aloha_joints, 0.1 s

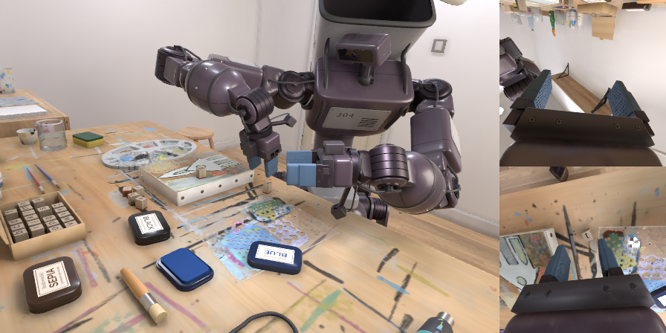R joints 77 105 -33 129 113 -81 92, 569 -310 79, -24 18 -95, 68 73 -3, 48. L joints 103 10 -25 72 90 -54 -56, 776 -260 163, -7 -99 -10, 99 -8 10, 94. Torso joints 29. Camera 1346 -337 382, -93 -1 -37, -3 100 6
[1.792, 0.174, -0.437, 1.260, 1.570, -0.939, -0.974, 1.00, 1.340, 1.841, -0.582, 2.259, 1.972, -1.407, 1.610, 0.51, 0.029]

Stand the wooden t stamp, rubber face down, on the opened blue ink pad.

[1.796, 0.174, -0.436, 1.258, 1.571, -0.939, -0.974, 1.00, 1.434, 1.801, -0.659, 2.267, 1.977, -1.456, 1.483, 0.51, 0.028]
